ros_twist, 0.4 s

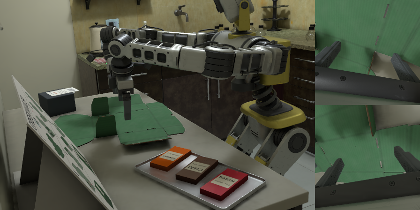R 524 -67 93, 2 25 -97, -6 -97 -25, 110. L 536 138 92, -1 -25 -97, 5 97 -25, 110. Base. Camera 732 1276 447, -25 -92 -30, -96 28 -7

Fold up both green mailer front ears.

right_twist: {linear: {x: -0.174, y: -0.028, z: -0.081}, angular: {x: -0.24, y: 0.01, z: -0.01}}
right_gripper: {position: 0.110}
left_twist: {linear: {x: -0.171, y: 0.045, z: -0.079}, angular: {x: 0.26, y: -0.02, z: 0.00}}
left_gripper: {position: 0.110}
cmd_vel: {linear: {x: 0.000, y: 0.000}, angular: {z: 0.000}}
